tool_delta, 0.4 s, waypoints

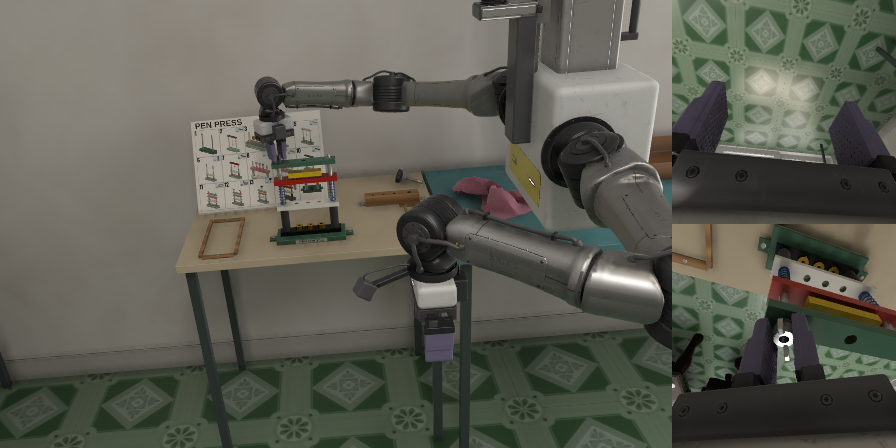R -210 607 1662, 0 100 0, 88 0 48, 18. L 98 579 783, 0 100 0, -2 0 100, 94. Base. Camera 1628, -4 45 89, 100 8 0

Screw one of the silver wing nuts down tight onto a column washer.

R500502500499500512483 L500500500 B500500500
